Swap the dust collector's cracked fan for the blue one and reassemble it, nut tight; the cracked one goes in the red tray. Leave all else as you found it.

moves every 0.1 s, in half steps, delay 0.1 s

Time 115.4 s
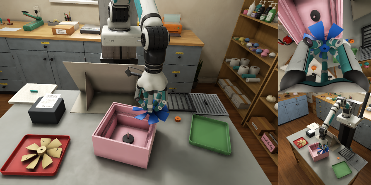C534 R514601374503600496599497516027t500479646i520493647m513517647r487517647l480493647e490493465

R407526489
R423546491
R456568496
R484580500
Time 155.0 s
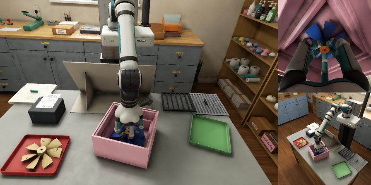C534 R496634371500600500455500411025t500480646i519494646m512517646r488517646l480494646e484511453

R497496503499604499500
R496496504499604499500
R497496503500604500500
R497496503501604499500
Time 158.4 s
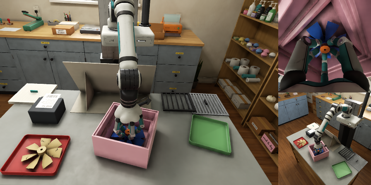C534 R496634371500600500481500402035t500475646i524492646m515520646r485520646l476493647e484511453

R497498503500400500500
R499498501500400500500
R499496501500400500500
R499498501500400500500
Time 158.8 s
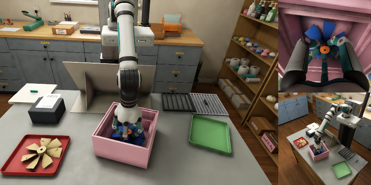C534 R496634371500600500546500411035t500475646i524492646m515520646r485520646l476493647e484511453

R499498501499426499500
R497498503499466499500
hold
hold
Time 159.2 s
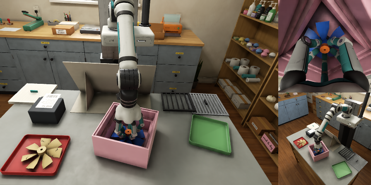C534 R496634371501600500589499455035t500475646i524492646m515520646r485520646l476493647e483511453

hold
Rt500504500i497501500m498497500r502497500l504501500
R499498501500502500500t500505500i496501500r503496500l505501500
R499498501500506500500m497496500l505501500
R500498503500516500500t500505500i496501500m497496500r503496500l505501500
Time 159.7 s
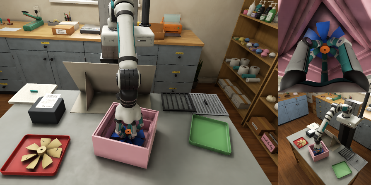C534 R496634371501600500589500454029t500478647i522493646m513518647r487518647l479493647e483511453

R498498504500548500500t500500499i496501500m500501500r500500499l503501500
R497498503500580500500t500500499i495502500r500500499l501500499
R499500501500594500500t500505498i495502498m495494497r504494497l507502497
R499498501500596500500t500511495i487504492m490487492r509486492l516504491
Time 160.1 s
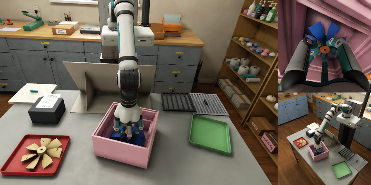C534 R496634371500600500561500421029t500479646i520493647m514519647r487519647l480494647e483511453

R499498501500596500500t500516492i480507486m486481487r514481487l523506486
R499498501500596500500t500516491i479508486m485481486r514480486l524506485
R499498501500596500500i480508487m485482487r513481487l523506486
R497496503499598499500
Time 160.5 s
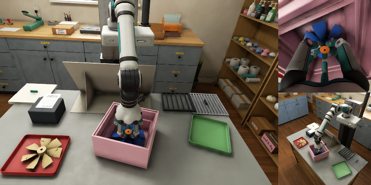C534 R496634371500600500502500400024t500481646i518493646m513516646r489517646l481495646e484511453

R497496503499598499500l523505486
R497496503500592500500
R497496503500568500500
R497496503500542500500
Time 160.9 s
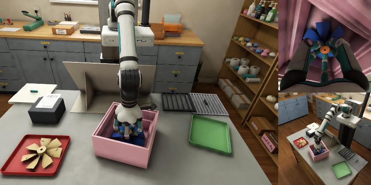C534 R496634371500600500431500428024t500481646i518493646m513516646r489516646l481495646e484511453

R496496501500532500500
R497496503500530500500
R497496503499530499500t500516491i481508488m484484487l523504486
R497496503499528499500
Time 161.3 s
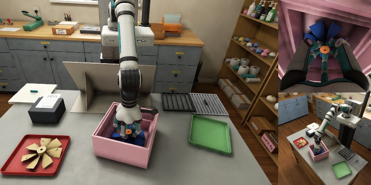C534 R496634371500600500415500448024t500481646i518493646m513515646r489516646l481495646e484511453

R497496503500528500500
R497496503500530500500
R497496503500530500500
R496496501500530500500i481510488m482484487l524503486
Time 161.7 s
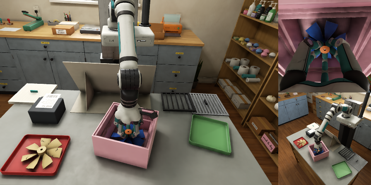C534 R496634371500600500405500468024t500481646i518492646m514515646r490517646l481496646e484511453

R496496501500530500500
R497496503500530500500i482512488r510480488l524501487
R497496503500532500500
R497496500500530500500
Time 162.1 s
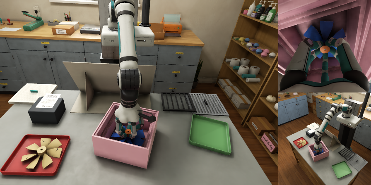C534 R496634371500600500401500490024t500481646i518491646m514515646r491517646l482496646e484511453

R497498500500522500500
R496498501499514499500i482513488m481485487r508479488l524499487
R496496501499512499500
R497496500500512500500i483515488m480486486l524498486
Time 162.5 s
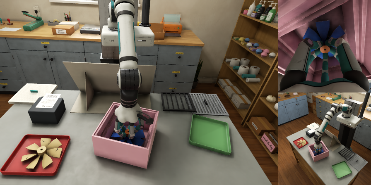C534 R496634371500600500400500504024t500481646i518490646m515515646r491517646l482496646e484511453

R497498500500512500500
R497498500500512500500i483516488m479486486r506478487l524497486
R496496501500512500500
R496496501500512500500t501517491i484517488m478487486r504477487l525496486
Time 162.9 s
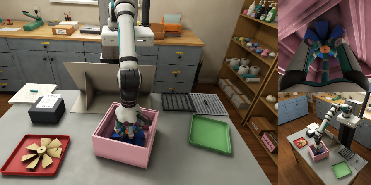C534 R496634371500600500401500512024t500481646i518490646m515514646r492517646l482496646e484511453

R496498501500512500500
R496498501500512500500t501517491i485519488r503476487l524498487
R497498503500498500500
hold
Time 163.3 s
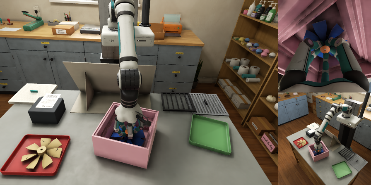C534 R496634371500600501401500517024t500481646i518490646m515514646r492518646l483494646e484511453

Rt501517490i485520488m477487486r502475486
hold
Rt501517490r501474486
Rt501511494i489512493m487489492r503483492l515501492
R497496503t500503499i498503499m496498499r500496499l504500499
Rt500499500i501500500m500501500r500501500l500499500
Rr499500500l500499500
Rt500499499i501501499m499501499r499500499l500499499
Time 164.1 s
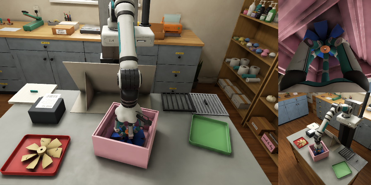C534 R496634372500600501401500514026t500480647i519489647m516515647r492519646l482494647e484511453

Rm500501499l499499499
Rt500497499i503500499m501503499r497502499l497498499
Rt500493500i507501500m502506500r494505501l492497500
Ri508502500m501506500r494504501l493498500
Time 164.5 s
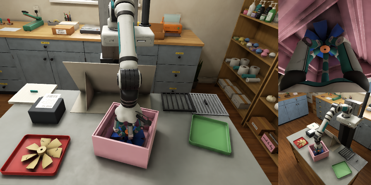C534 R496634372500600501401500515031t500477646i521489646m517517646r490520645l480492646e484511453

Rt500496501i504502501m500504501r495502501
Rl498500500
hold
Rt500501500r499500500
Rl500501500
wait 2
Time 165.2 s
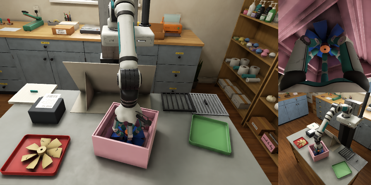C534 R496634372500600501401500515040t500472647i527491647m517523647r484523647l474491646e484511453

R499486501t500497500i502500500m501502500r498502500l498499500
R499470501t500494500i506499500m503505500r496505500l494498500
R499448501t500491500i509498500m505507500r494507500l491497500
R500426503t500490500i511497500m506509500r494509500l489497500
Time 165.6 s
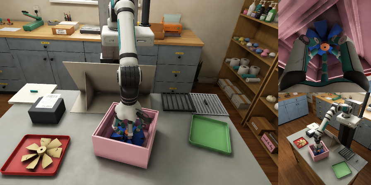C534 R496630372500600501401500515047t500468647i530490647m519525647r482526647l470490646e484509454

R502408506t500489500i511496500m507510500r493509500l489496501
R512406511t500490500i510497500m506509500r494508500l490497500
R544428525500498500500
R575456543
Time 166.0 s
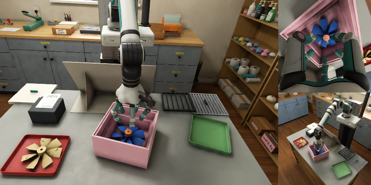C534 R499611373500600500401500515073t500455647i542487647m526536647r474535647l458486647e483499460

R590480551500496500500
R593492551
R592496552501498499500
R590496554501498499500
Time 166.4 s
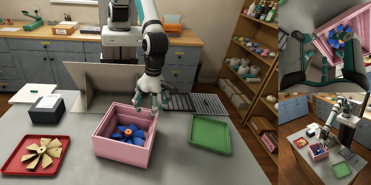C534 R519607384500600500401500513077t500454647i544486647m527538647r473537647l456486646e491492467

R586498558500496500500
R583498563
R578498573501498499500
R572498578501496499500
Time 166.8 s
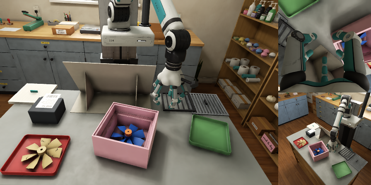C534 R538607397499600500401499511077t500454647i544486647m527538647r473537647l456486646e500489473

R563498583
R555498590499498499500
R545498596499496499500
R538500600501496499500
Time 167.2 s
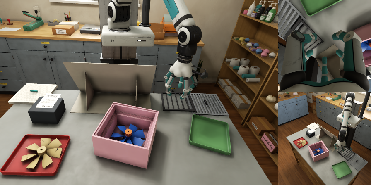C534 R552607415500600499400500508077t500454647i544486647m527538647r473537647l456486646e506483482

R531514598
R527530594501498499500
R522554582500496500500
R517574565
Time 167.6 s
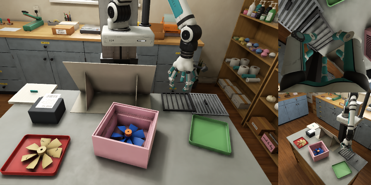C534 R560612436500600500400500506077t500454647i544486647m527538647r473537647l456486646e509479491

R510588545501498499500
R505588527501498499500
R502572514500498500500
R498552507499498499500
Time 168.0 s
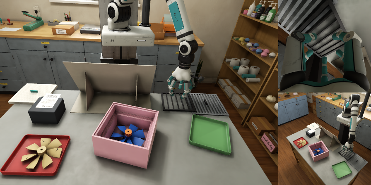C534 R562631445499600500400499504077t500454647i544486647m527538647r473537647l456486646e518486488

R498530504
R497514503
R499504501500498500500
hold
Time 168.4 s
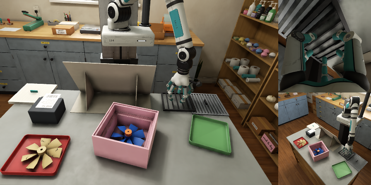C534 R562638445500600500400500503077t500454647i544486647m527538647r473537647l456486646e521490486

hold
R497498503
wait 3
R496504501
R496514501500502500500
R496520501
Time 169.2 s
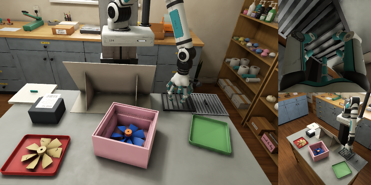C534 R562638445500600500400500503077t500454647i544486647m527538647r473537647l456486646e521491485

R496522501
R499518501
R499514501
R499510501
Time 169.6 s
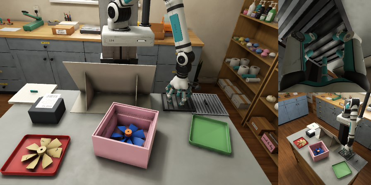C534 R562643445500600500400500504077t500454647i544486647m527538647r473537647l456486646e523494483

R499506501
R499502501
hold
hold
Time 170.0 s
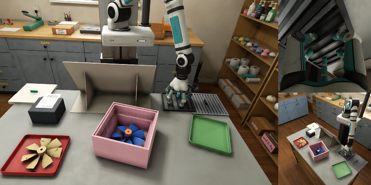C534 R562645445500600500400500504076t500454647i544486647m527538647r473537647l456486646e523495483

Rt500503500i496501500m498497500r502497500l503501500
Rt500505500i495501500m497495500r503496500l504501500
Rr503496500l504501500
Rt500505500i495502500m497495500r503496500l504501500
Rt500504500i495502500m497496500r501500500l504501500
Rt500499500m499499500l504502500
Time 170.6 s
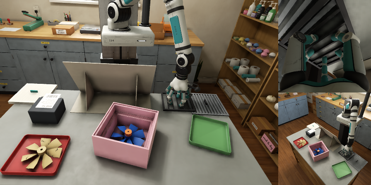C534 R562645445500600500400500504068t500459647i540486647m525534647r475534647l460487646e524495483

Rt500502499i498501499m498497499r502497499l501501500
Rt500505499i495502498m495493498r505492498l504502499
Ri495502498r505493498
Rt500505499m495493498l505502499
Rr503494498l503502499
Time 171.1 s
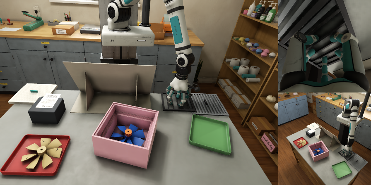C534 R562645445500600500400500504065t500460647i535487646m524533647r477533647l463487646e524495483

hold
Ri499503499m496494498
R499492501
R499482501
R499462501
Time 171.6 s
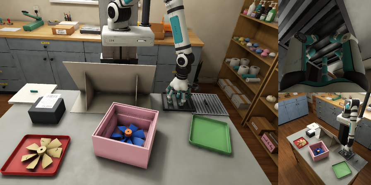C534 R562644445500600500400500504065t500460647i535488645m524533647r476533646l465488646e523495483

R497438500
R497416497
R496402490500502500500
R497398476
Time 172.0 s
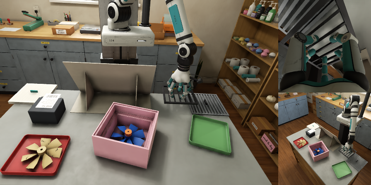C534 R562630444500600500400500504065t500460647i535488645m523533647r476533646l465487646e519487487

R497402457500504500500
R497416439499506501500
R496432423499506501500i500503500m497493498l501503499
R497452409499506501500
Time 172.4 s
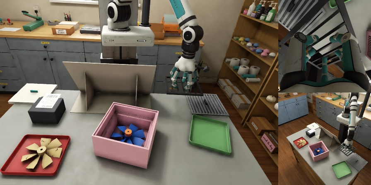C534 R561610433500600499400500507065t500460647i535488645m523533647r476533646l465487646e511479491

R496472399499506501500
R491486396499506501500
R485494396497506500500
R475496399497506500500
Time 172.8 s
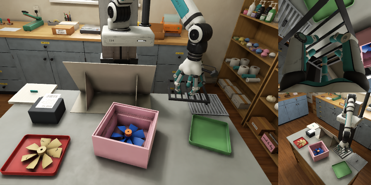C534 R560605411499600499401499512065t500460647i535488646m524533647r476533646l464488645e510485482

R461498404497504500500
R444498413497504500500
R428498425497506500500
R416496438497506500500
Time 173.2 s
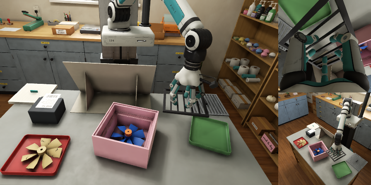C534 R551605390499600498401499516065t500460647i535488646m524533647r476533646l464488645e508494472

R407496452497506500500
R400496463497506500500
R395498472497506500500
R394498476499506501500
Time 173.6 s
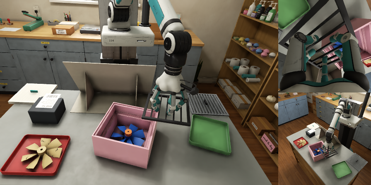C534 R530605379499600496402500520065t500460647i535488646m524533647r476533646l464488645e499495467

R395498478499506501500
R395502478499504501500t500505498i499503500m497493498l500503500
R395508478499504501500
R412528482
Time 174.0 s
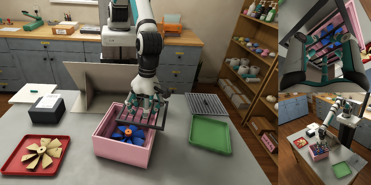C534 R507606374498600496403499524065t500460646i535488646m524533647r476533646l464488646e489494464

R438556488
R465568494
R486562499
R497542503
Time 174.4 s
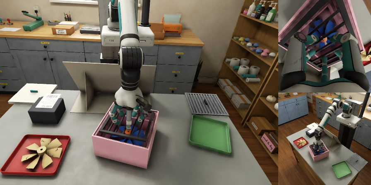C534 R495618371498600496403499525065t500460646i535488646m524533647r476533646l464488646e483499460

R500522503
R499508501
hold
hold
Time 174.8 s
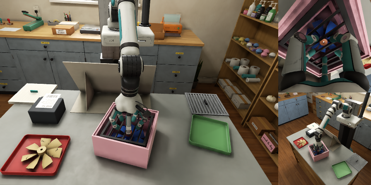C534 R496623371498600495403499525065t500460646i535488646m524533647r476533646l464488646e484503458

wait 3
R497500503499500499500
R497504503
R499506501500502497500
R499506501
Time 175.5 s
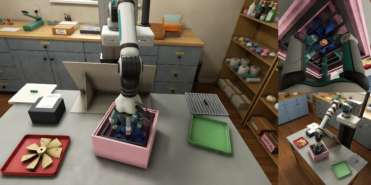C534 R495624371498600495403500525065t500460646i535488646m524533647r476533646l464488646e483503457

R497506503
R497506503
R498506504
R495502507
